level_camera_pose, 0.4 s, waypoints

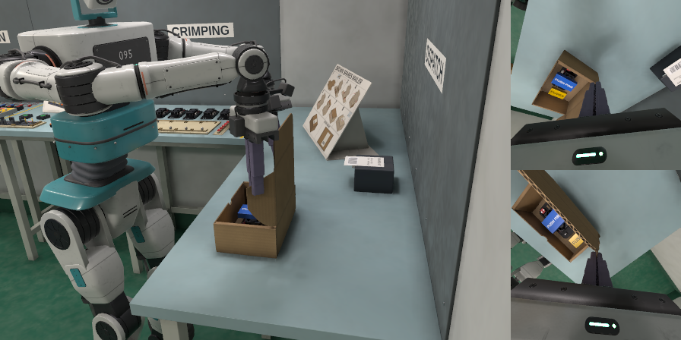R -16 380 825, 0 100 0, 43 0 -90, 2. L 45 416 1104, 20 93 -30, 84 0 54, 2. Base. Camera 564, -2 38 92, 100 5 0
R496595456500600500543500410002 L511604526520593470584500554002 B500500500

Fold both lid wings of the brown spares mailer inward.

R492596464510599497476500403000 L503606518543589487531500595000
